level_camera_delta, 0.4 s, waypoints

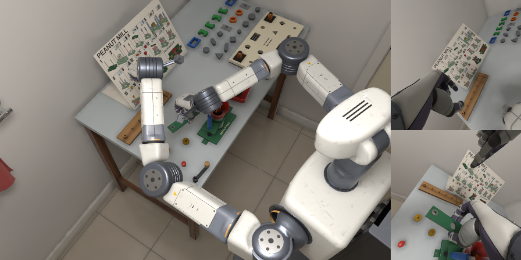R -60 1087 730, 0 100 0, -66 0 75, 27, tips 15 25 124, 24 68 125, 6 68 125, -10 42 56, -22 41 51. L -183 965 789, -1 100 0, 44 0 -90, 15, tips 15 -25 125, 15 -68 125, 6 -43 74, -10 -40 66, -21 -40 59. Base. Camera 1268, -2 85 53, 100 2 0

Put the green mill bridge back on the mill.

R570450540500482500486t502513496i500493498m500494497r499501499l500500500 L501499500500500500501t500500500i499500500m500500500r500500500l500500500 B500500500
